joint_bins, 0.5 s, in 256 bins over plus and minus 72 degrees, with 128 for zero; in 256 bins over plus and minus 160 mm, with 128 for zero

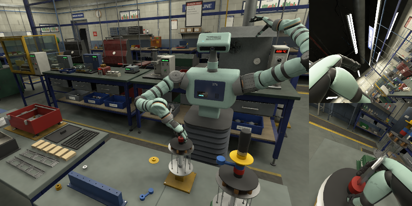R joints 56 45 -40 102 112 -86 24, 444 -66 285, -25 12 -96, 45 89 0, 43, tips 12 12 104, 20 67 105, 5 68 105. L joints 117 71 27 120 152 -54 76, -152 208 791, -39 -78 -50, 25 43 -87, 81, tips 13 10 103, 18 -89 104, 3 -90 105. Torso joints 315. Base. Camera 1185 167 812, -82 -42 -39, -44 90 -4

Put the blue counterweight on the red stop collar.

134 130 129 122 135 125 128 137 128 128 128 128 127 128 128 126 128 128 128 128 128 128 128 128 255 128 128 128 128 128 128 128 128 128 128 128 128 128
